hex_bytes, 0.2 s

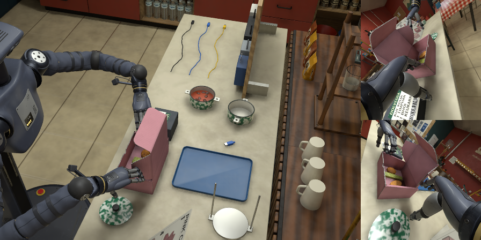R -161 1149 863, 29 92 25, 70 -38 61, 91, tips 15 -5 124, 21 99 126, 4 102 125, -12 101 122, -28 101 104. L -144 1201 1224, 5 96 -28, -12 28 95, 96, tips 15 6 124, 21 -103 125, 4 -107 124, -12 -101 122, -28 -100 105. Base. Camera 1280, 2 69 72, 100 -3 0

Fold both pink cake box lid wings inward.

6B78AE6C07658E373A3698018828107FC7B18168007D97FB80080080080080080080A7C974F7F98047FE1418027EE8028047E87F67FE7ED800800800800800800800800800800
